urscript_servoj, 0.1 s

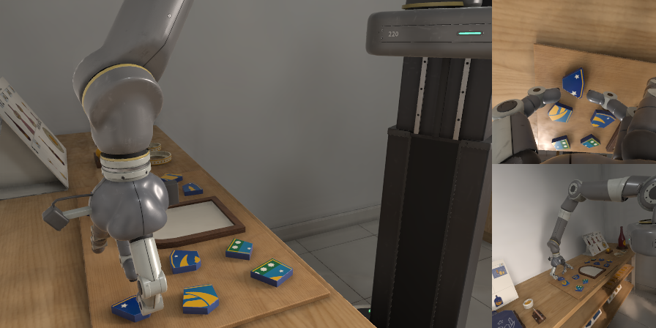R joints 22 69 11 80 -31 39 98, 654 -159 44, -1 -3 -100, -30 -95 3, 43, tips 0 -34 158, 30 125 157, 0 32 160, -30 125 157. Torso joints 902. Camera 904 282 387, -70 -64 -31, -68 74 -1
servoj([0.3755, 1.2016, 0.1860, 1.3956, -0.5447, 0.6745, 1.7074])
rq_move(183)
set_thumb([0.000, -0.034, 0.158])
set_index([0.030, 0.125, 0.157])
set_middle([0.000, 0.032, 0.160])
set_ring([-0.030, 0.125, 0.157])
set_torso([0.902])

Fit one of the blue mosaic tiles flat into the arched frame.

servoj([0.3833, 1.2076, 0.1987, 1.3950, -0.5689, 0.6736, 1.7248])
rq_move(182)
set_thumb([0.000, -0.034, 0.157])
set_index([0.030, 0.124, 0.156])
